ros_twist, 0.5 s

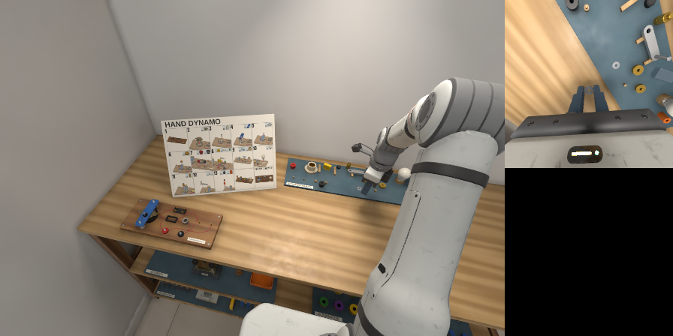R 613 -111 92, 0 0 -100, 89 -45 0, 18. Base. Camera 3 169 730, 69 16 -71, 23 -97 0

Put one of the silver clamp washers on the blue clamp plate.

twist: {linear: {x: -0.066, y: 0.225, z: 0.013}, angular: {x: 0.00, y: -0.01, z: -0.04}}
gripper: {position: 0.011}
cmd_vel: {linear: {x: 0.000, y: 0.000}, angular: {z: 0.000}}
